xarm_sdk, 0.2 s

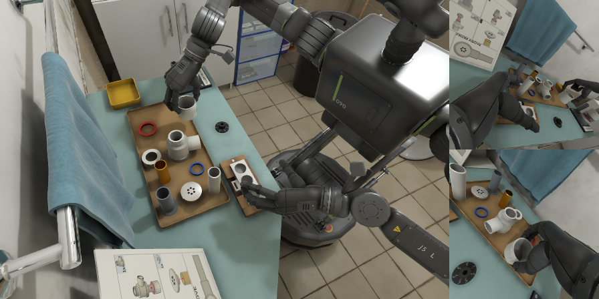R 495 -309 863, 0 0 -100, 99 12 0, 53, tips 15 10 125, 24 77 125, 6 78 125, -10 40 58, -21 40 53. L 456 12 874, -2 -94 -34, -100 1 0, 96, tips 15 12 123, 21 -106 124, 4 -106 125, -13 -107 122, -28 -104 102. Base. Camera 714 182 1392, -35 -45 -82, -82 57 4
right.set_servo_cartesian([494.6, -308.6, 863.1, 179.9, 0.2, 97.2])
right.set_gripper_position(466)
right.move_thumb(15.0, 10.0, 124.6)
right.move_index(23.7, 77.3, 125.2)
right.move_middle(6.1, 77.9, 125.3)
right.move_ring(-9.5, 40.2, 58.4)
right.move_little(-21.3, 39.9, 53.0)
left.set_servo_cartesian([455.7, 11.5, 873.8, 179.4, -69.9, -90.3])
left.set_gripper_position(850)
left.move_thumb(15.1, 12.0, 123.1)
left.move_index(21.1, -105.7, 124.2)
left.move_middle(4.0, -106.2, 125.3)
left.move_ring(-12.5, -106.9, 121.5)
left.move_little(-28.1, -104.4, 102.2)
base.move(0.0, 0.0, 0.0)

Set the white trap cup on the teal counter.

right.set_servo_cartesian([469.8, -238.2, 873.7, 180.0, 0.0, 97.2])
right.set_gripper_position(338)
right.move_thumb(16.2, 33.7, 121.6)
right.move_index(22.6, 66.0, 123.4)
right.move_middle(6.5, 65.4, 122.3)
right.move_ring(-10.1, 41.1, 57.1)
right.move_little(-21.0, 40.3, 52.5)
left.set_servo_cartesian([455.6, 11.8, 874.0, 179.5, -69.7, -90.4])
base.move(0.1, 0.0, 0.0)
